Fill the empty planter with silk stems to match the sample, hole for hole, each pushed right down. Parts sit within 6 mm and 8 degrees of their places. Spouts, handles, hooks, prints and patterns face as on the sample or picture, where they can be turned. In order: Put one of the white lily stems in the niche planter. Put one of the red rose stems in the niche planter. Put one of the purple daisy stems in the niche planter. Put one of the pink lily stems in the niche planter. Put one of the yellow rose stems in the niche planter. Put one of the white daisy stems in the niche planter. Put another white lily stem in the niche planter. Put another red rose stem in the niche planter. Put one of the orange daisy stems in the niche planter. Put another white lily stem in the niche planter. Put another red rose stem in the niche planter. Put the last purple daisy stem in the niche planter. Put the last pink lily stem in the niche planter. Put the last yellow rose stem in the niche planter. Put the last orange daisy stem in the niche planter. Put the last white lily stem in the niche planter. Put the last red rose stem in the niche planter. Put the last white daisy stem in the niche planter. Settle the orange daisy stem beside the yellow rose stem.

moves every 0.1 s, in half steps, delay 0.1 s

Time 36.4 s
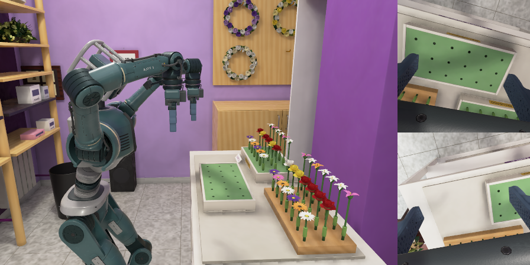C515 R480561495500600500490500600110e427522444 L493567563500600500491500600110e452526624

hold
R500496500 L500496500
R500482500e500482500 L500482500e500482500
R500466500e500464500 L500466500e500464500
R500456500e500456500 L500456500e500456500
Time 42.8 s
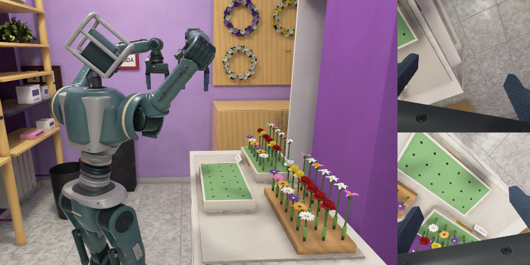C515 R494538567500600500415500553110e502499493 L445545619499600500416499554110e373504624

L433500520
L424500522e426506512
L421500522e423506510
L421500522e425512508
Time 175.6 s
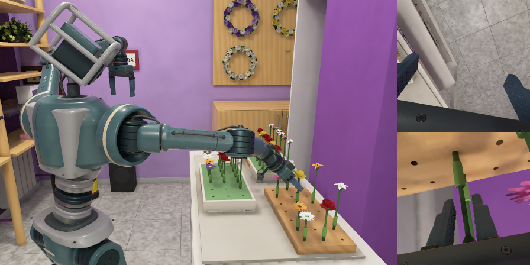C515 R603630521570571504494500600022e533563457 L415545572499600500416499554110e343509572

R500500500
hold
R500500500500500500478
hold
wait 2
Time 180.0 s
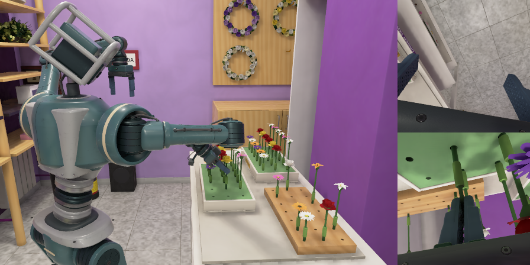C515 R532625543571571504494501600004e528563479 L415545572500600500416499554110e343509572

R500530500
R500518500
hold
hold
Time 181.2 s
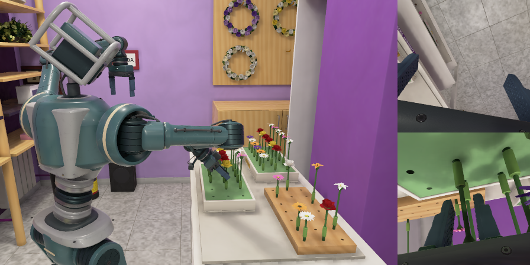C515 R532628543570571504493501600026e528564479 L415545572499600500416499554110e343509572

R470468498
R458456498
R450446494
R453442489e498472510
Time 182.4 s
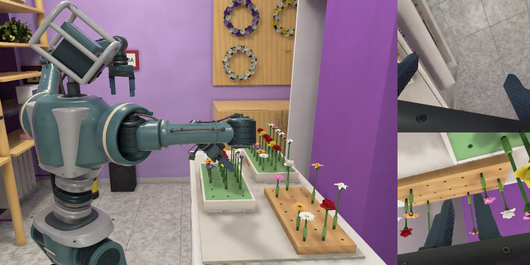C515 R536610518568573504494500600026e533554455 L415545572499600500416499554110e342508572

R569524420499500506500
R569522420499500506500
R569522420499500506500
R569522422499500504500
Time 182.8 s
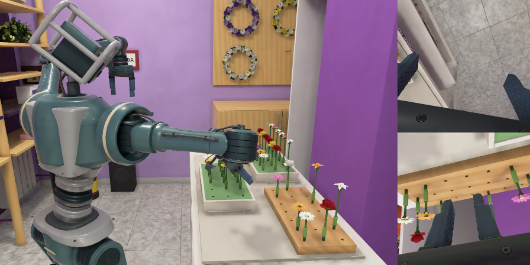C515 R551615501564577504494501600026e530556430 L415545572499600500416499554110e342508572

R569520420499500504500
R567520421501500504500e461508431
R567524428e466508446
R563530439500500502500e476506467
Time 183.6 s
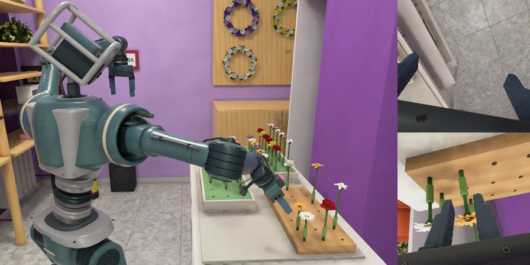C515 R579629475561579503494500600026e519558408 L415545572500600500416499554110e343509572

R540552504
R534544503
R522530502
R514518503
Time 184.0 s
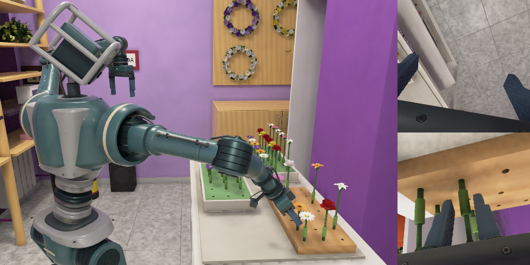C515 R588640475561579503494501600026e524559415 L415545572499600500416499554110e343509572

R506508501
hold
hold
hold
R500498498500500500474
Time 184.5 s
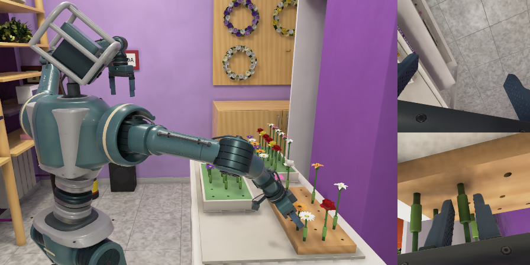C515 R589642475561579503494500600026e525559417 L415545572499600500416499554110e343509572

hold
R500500500
hold
hold
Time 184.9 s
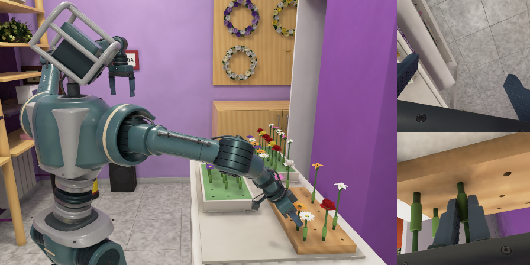C515 R589641475561579504494500600012e524559417 L415545572499600500416499554110e343509572

hold
R500496500
R500486500
R500470500
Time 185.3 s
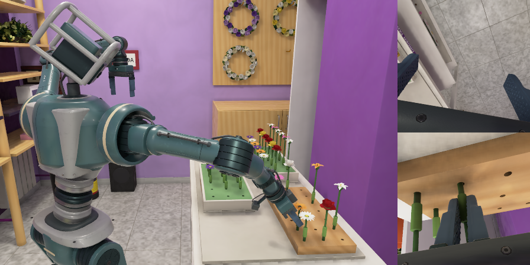C515 R589641475561579504494500600010e524559417 L415545572499600500416499554110e343509572

R500450500
R495438505
R481438513
R464448526
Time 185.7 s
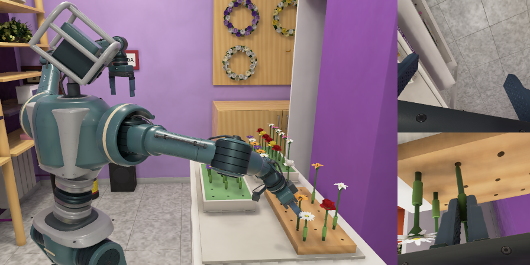C515 R588631476561579504494500600010e522558413 L415545572499600500416499554110e343509572

R445468540
R431482552
R419492557
R415498559
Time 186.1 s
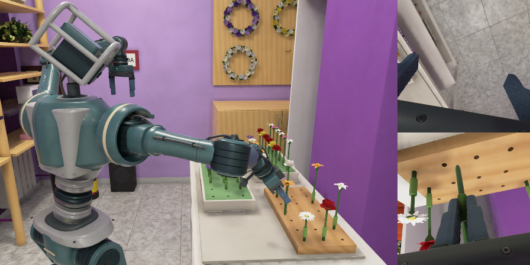C515 R577623484561579504494500600010e523558413 L415545572499600500416499554110e343509572

R413500560e525498548
R415498561e525494558 Le500496500
R415498561e527496569
R417498559e526496574
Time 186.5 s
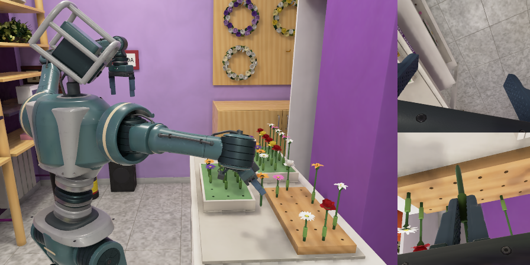C515 R558622497561579503494501600010e528558424 L415545572499600500416499554110e342508572

R417498561e522496586
R420496566e518500595
R423498570e512502604
R430498578e505500611
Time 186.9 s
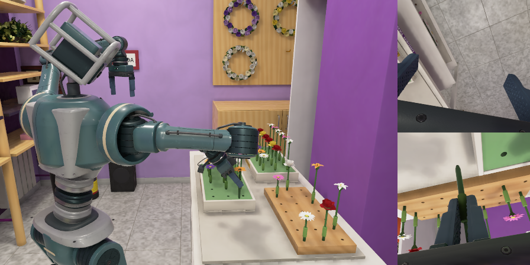C515 R539622511561579503494501600010e532557442 L415545572499600500416499554110e343508572

R439498582e494502613
R442498586e486502611
R444500585e480504602
R451506572e477510583
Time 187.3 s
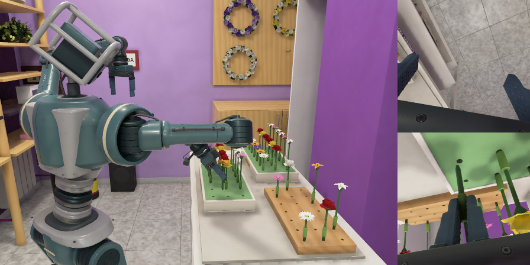C515 R525621529561579503494501600010e531557467 L415545572499600500416499554110e343508572

R463512554e477512565
R477516536
R490514518
R496510507
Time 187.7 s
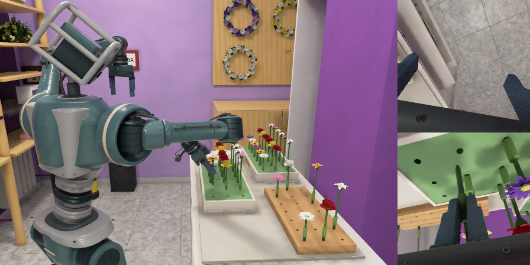C515 R516624541561579503494501600010e527560483 L415545572499600500416499554110e343508572

hold
hold
hold
R502508498
R504518499
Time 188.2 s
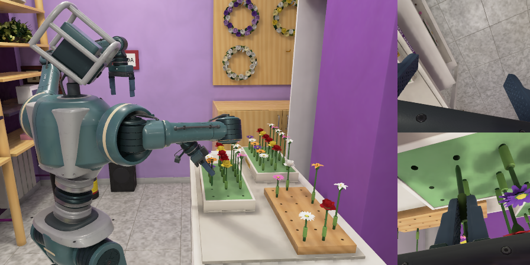C515 R516625542561579503494501600010e526560484 L415545572499600500416499554110e342508572

R504524499500500498500
R502526500
R500532500
R498546500
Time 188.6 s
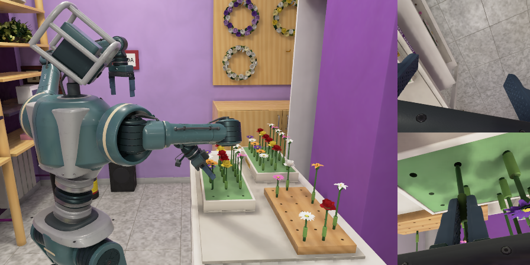C515 R517629542562579503494501600010e526563484 L415545572499600500416499554110e343508572

R500564498e495524505
R505568497
R506546499
R507530497502500502500
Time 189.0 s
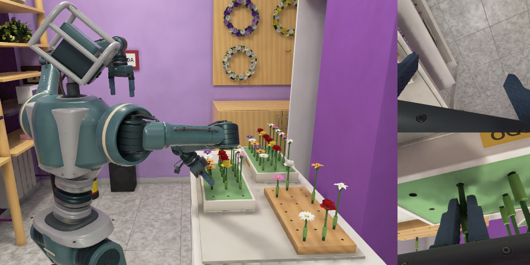C515 R515638542562579503494501600010e524567486 L415545572499600500416500554110e342509572

R507520497
R506512499
hold
hold
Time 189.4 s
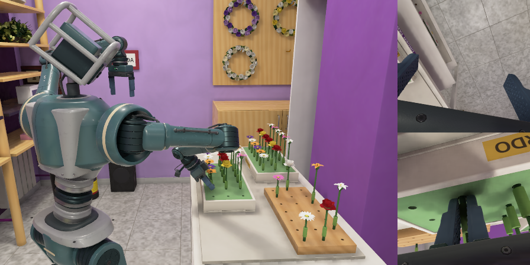C515 R516641542561579504493500600010e524569485 L415545572500600500416500554110e342508572

R506510499
R506514499
hold
hold
R506508499498500498512
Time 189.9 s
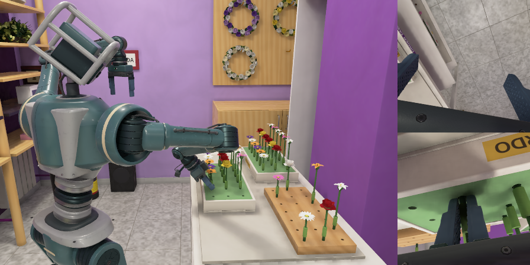C515 R516641542561579504494500600010e524569485 L415545572500600500416500554110e343508572

R506500499
hold
hold
R500500498
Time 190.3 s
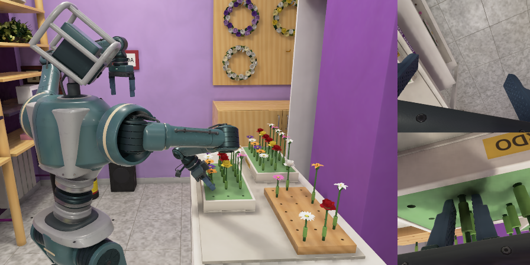C515 R516641542561579503494501600022e524569485 L415545572499600500416499554110e343509572

R498498500
R494492499
R486482499
R474466499
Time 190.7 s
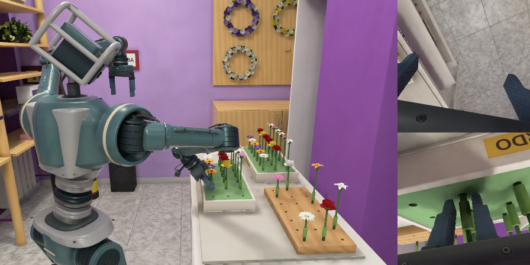C515 R515640542562579503494501600022e524568485 L415545572499600500416499554110e343508572

R464452499e497474514
R458440496
R461434492
R483438482
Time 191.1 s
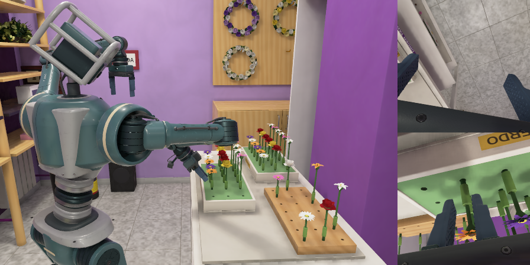C515 R507628541562579504493501600022e524564488 L415545572499600500416499554110e343508572

R513448474
R546460462
R571468451e535472417
R584478447e529474406
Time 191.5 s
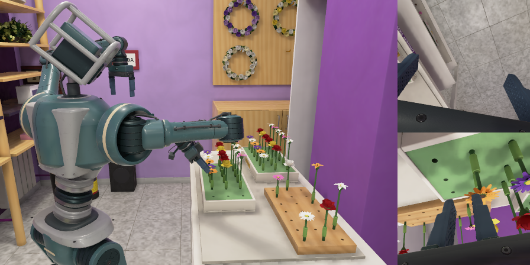C515 R513618534561579504493501600022e527559481 L415545572499600500416500554110e342508572

R586484446500500498500
R587486444501500496500
R589486444499502494500
R591486445499502494500
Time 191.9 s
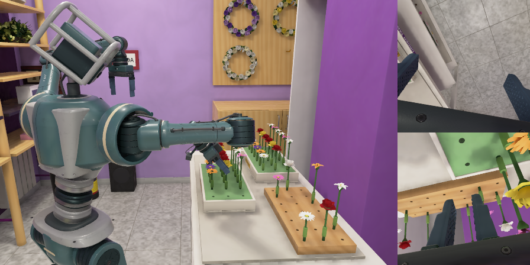C515 R532614522563578504493500600022e533555459 L415545572499600500416500554110e342508572

R591486445
R591486445501500496500
R589486444499500494500
R591486445
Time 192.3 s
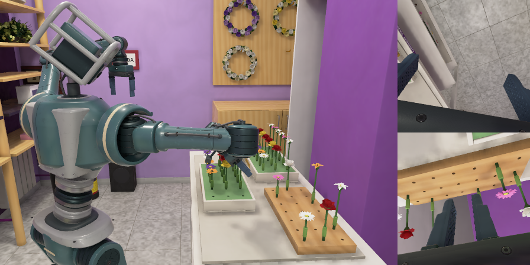C515 R552611510566575504494500600022e532555438 L415545572499600500416500554110e342508572

R589486444501500496500
R591484445501500494500
R589486444
R586486446501500496500
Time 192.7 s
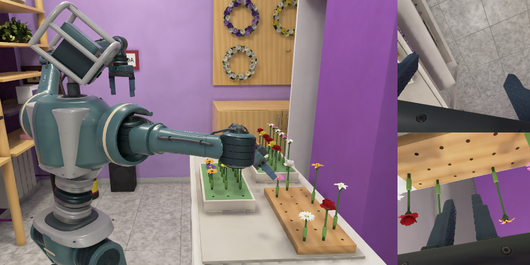C515 R572607497568573504494500600022e527556423 L415545572499600500416500554110e342508572

R588486446501500496500
R589486444499500496500
R586488446
R583494451
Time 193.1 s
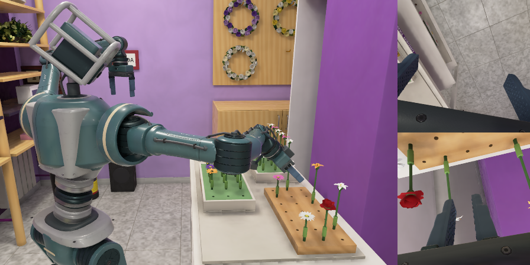C515 R592604485570571504494501600022e524557415 L415545572499600500416499554110e342508572

R577502460
R569518473
R560532487
R556544497
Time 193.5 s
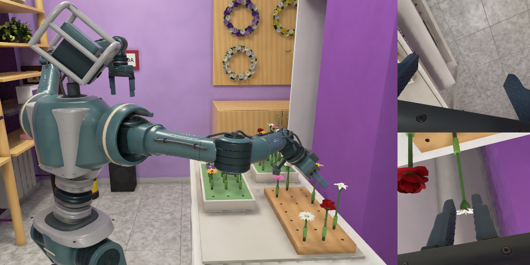C515 R608606477570571504494501600022e524557416 L415545572500600500416499554110e342508572

R551548502e520496543 Le502500500
R544546505
R538536505
R524530503
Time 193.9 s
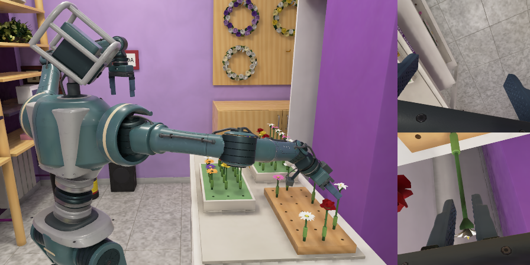C515 R619616477571571504494501600022e528557424 L415545572499600500416499554110e343509572

R516516501
R508508500
hold
hold
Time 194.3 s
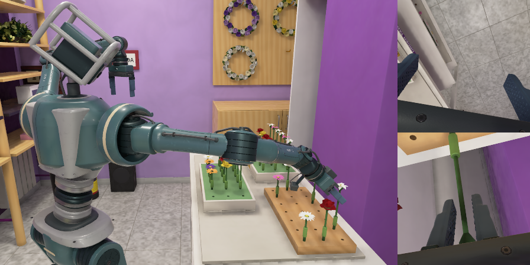C515 R622620477571571504494501600022e529557429 L415545572499600500416499554110e343509572

R498500500500500500478
hold
hold
hold
hold
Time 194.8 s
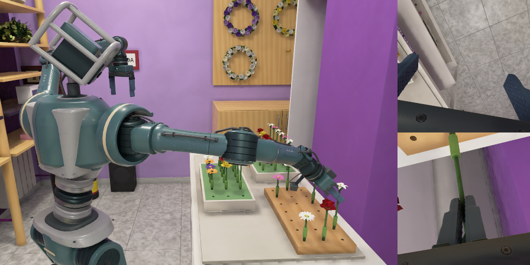C515 R622620477571571504494500600006e529557429 L415545572499600500416499554110e343509572

hold
R500498500
R500490500
R500478500
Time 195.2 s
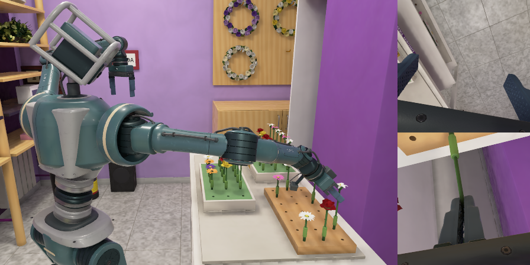C515 R622619477570571504494500600004e529557429 L415545572499600500416499554110e343509572

R500460500
R498444502
R488438510
R474440519
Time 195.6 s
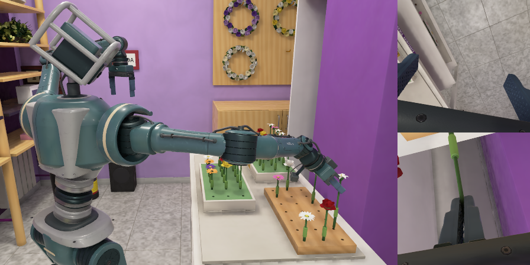C515 R622609478571571504494501600004e529556427 L415545572499600500416499554110e343509572

R455458534
R436474544
R424488552
R417496559
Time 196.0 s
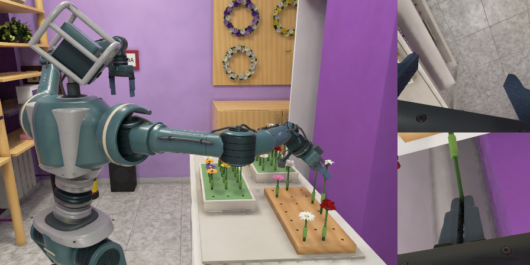C515 R610601486571571504494501600004e528555424 L415545572499600500416499554110e343509572

R415498561
R413498560
R415498559e507490526
R415498561e510486533
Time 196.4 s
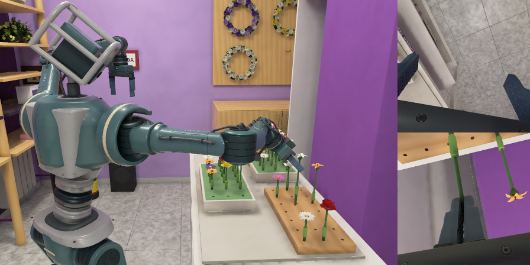C515 R591600499571571504494501600004e528555426 L415545572499600500416499554110e343509572

R413498560e511488537
R413498560500500500500e512490543
R415498561e512490551
R415498559e511486559
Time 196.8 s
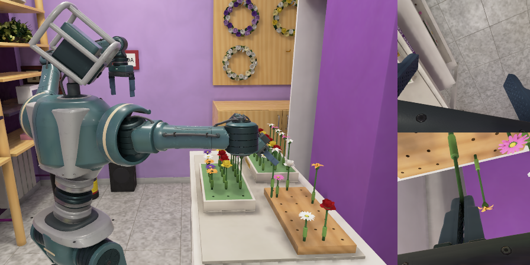C515 R572600512571571504494501600004e531552434 L415545572499600500416499554110e343509572

R417500557
R422502554
R438508543
R455512532
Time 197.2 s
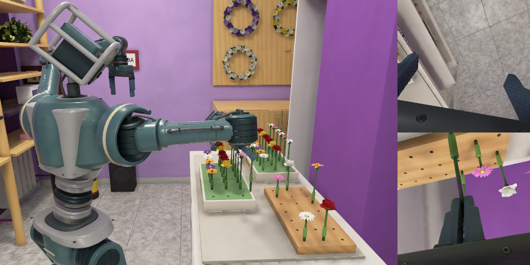C515 R554600524571571504494501600004e533550449 L415545572499600500416499554110e343509572

R474516517
R488514508
hold
hold
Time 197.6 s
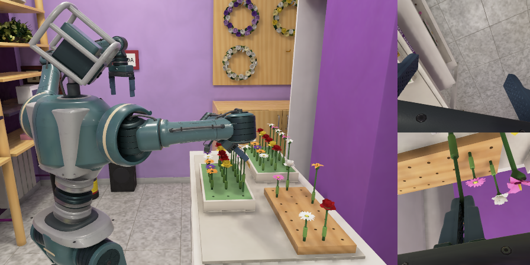C515 R549603528570571504494501600004e533551456 L415545572499600500416499554110e343509572

hold
R504508503
R504518503
R502524502
R502524500
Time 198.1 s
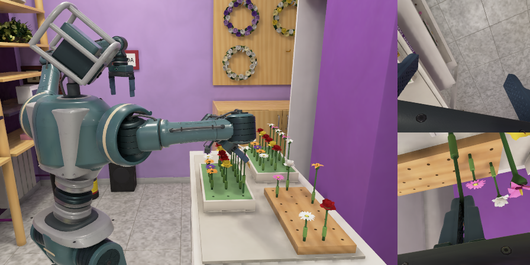C515 R549605528570571503494501600004e533552456 L415545572499600500416499554110e343509572

R500532500
R500542500e501510504
R500548500e501512506
R500550500500498500500e498512510
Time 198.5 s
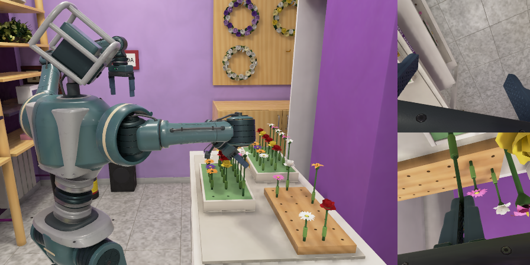C515 R549611528570571504494501600004e533554457 L415545572500600500416500554110e342508572

R502542498
R502528498
R502518498
hold
